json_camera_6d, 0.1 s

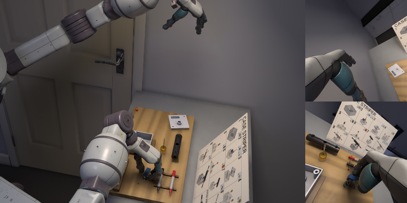R -22 274 1414, -7 78 62, 92 29 -27, 23, tips 21 36 154, 34 80 155, 9 79 154. L 123 -301 1470, -27 52 81, -95 -4 -30, 119, tips 21 14 152, 30 -130 154, 6 -130 154. Base. Camera 1157, 6 -78 -63
{"right": {"position": [-0.022, 0.274, 1.414], "rotation": [0.392, -0.555, 0.733, 0.917, 0.293, -0.269], "gripper": 0.023, "thumb": [0.021, 0.036, 0.154], "index": [0.034, 0.080, 0.155], "middle": [0.009, 0.079, 0.154]}, "left": {"position": [0.123, -0.301, 1.470], "rotation": [0.122, 0.854, -0.505, -0.954, -0.038, -0.296], "gripper": 0.119, "thumb": [0.021, 0.014, 0.152], "index": [0.030, -0.130, 0.154], "middle": [0.006, -0.130, 0.154]}, "base": [0.000, 0.000, 0.000]}

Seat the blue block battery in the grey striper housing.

{"right": {"position": [-0.022, 0.274, 1.414], "rotation": [0.392, -0.555, 0.733, 0.918, 0.293, -0.269], "gripper": 0.019, "thumb": [0.021, 0.039, 0.154], "index": [0.034, 0.077, 0.155], "middle": [0.009, 0.077, 0.154]}, "left": {"position": [0.123, -0.301, 1.470], "rotation": [0.122, 0.854, -0.505, -0.954, -0.038, -0.296], "gripper": 0.119, "thumb": [0.021, 0.013, 0.152], "index": [0.030, -0.130, 0.154], "middle": [0.006, -0.130, 0.154]}, "base": [0.000, 0.000, 0.000]}
